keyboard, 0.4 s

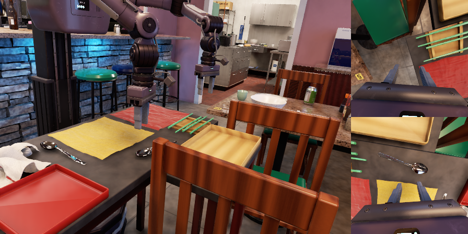R -85 287 748, 0 100 0, -29 0 -96, 41. L 156 259 1125, 2 100 0, -78 1 -62, 55. Base. Camera 379, 3 33 94, 100 -8 0

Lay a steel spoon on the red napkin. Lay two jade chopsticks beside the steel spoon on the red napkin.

R> d20 f6 s2 q24 L> d6 f12 s26 i1 e25 l2
